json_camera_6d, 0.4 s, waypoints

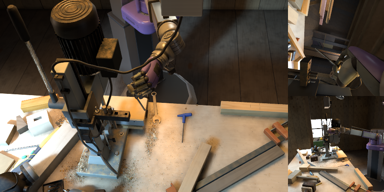R -48 -9 961, -86 49 17, 16 56 -82, 0, tips 20 37 104, 19 56 104, 7 33 70, -8 29 64, -17 31 57. Camera 1174, -10 -63 -77
{"arm": {"position": [-0.048, -0.009, 0.961], "rotation": [0.493, 0.670, 0.555, 0.160, 0.557, -0.815], "gripper": 0.000, "thumb": [0.020, 0.037, 0.104], "index": [0.019, 0.056, 0.104], "middle": [0.007, 0.033, 0.070], "ring": [-0.008, 0.029, 0.064], "little": [-0.017, 0.031, 0.057]}}

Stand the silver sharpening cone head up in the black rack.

{"arm": {"position": [-0.094, 0.000, 0.949], "rotation": [0.269, 0.655, 0.706, 0.254, 0.659, -0.708], "gripper": 0.000, "thumb": [0.019, 0.044, 0.100], "index": [0.021, 0.047, 0.098], "middle": [0.007, 0.033, 0.070], "ring": [-0.008, 0.029, 0.063], "little": [-0.016, 0.030, 0.058]}}
